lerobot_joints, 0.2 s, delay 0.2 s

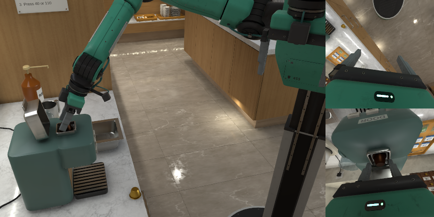R joints -40 112 5 88 -102 38 -113, 571 -716 284, 36 -35 -87, 69 72 -1, 52. L joints 124 9 -99 91 -57 87 -101, 498 -71 570, 0 0 -100, 0 100 0, 110. Torso joints 890. Camera 1121 -22 825, -75 -43 -51, -49 87 0
{"right_j1.pos": -40.3, "right_j2.pos": 112.1, "right_j3.pos": 4.9, "right_j4.pos": 87.6, "right_j5.pos": -102.0, "right_j6.pos": 37.7, "right_j7.pos": -112.6, "right_grip.pos": 47, "left_j1.pos": 124.0, "left_j2.pos": 8.8, "left_j3.pos": -98.9, "left_j4.pos": 91.1, "left_j5.pos": -56.6, "left_j6.pos": 86.8, "left_j7.pos": -101.3, "left_grip.pos": 100, "t1.pos": 890.1}

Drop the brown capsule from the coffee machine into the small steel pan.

{"right_j1.pos": -40.1, "right_j2.pos": 112.2, "right_j3.pos": 4.8, "right_j4.pos": 87.7, "right_j5.pos": -102.5, "right_j6.pos": 37.7, "right_j7.pos": -112.2, "right_grip.pos": 8, "left_j1.pos": 123.9, "left_j2.pos": 8.8, "left_j3.pos": -98.9, "left_j4.pos": 91.0, "left_j5.pos": -56.6, "left_j6.pos": 86.8, "left_j7.pos": -101.3, "left_grip.pos": 100, "t1.pos": 890.1}
